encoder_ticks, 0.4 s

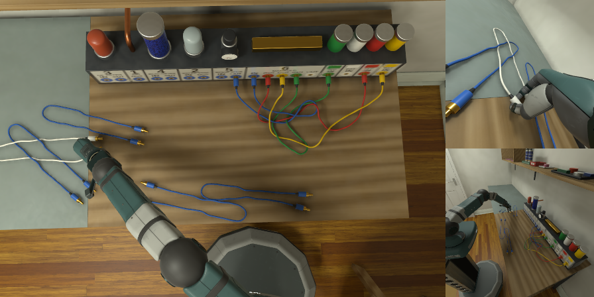R joints -59 70 60 10 -1, 436 651 14, 4 5 -100, 51 86 6, 3, tips 17 35 123, 15 62 125, 7 44 64. Torso joints 710. Base. Camera 366 235 1276, 13 2 -99, 19 -98 1
1378,2842,2733,2157,2040,3,17,35,123,15,62,125,7,44,64,710,0,0,2048

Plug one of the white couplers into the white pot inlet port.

1361,2829,2791,2055,1695,2,15,34,124,15,59,124,7,44,65,710,0,0,2048
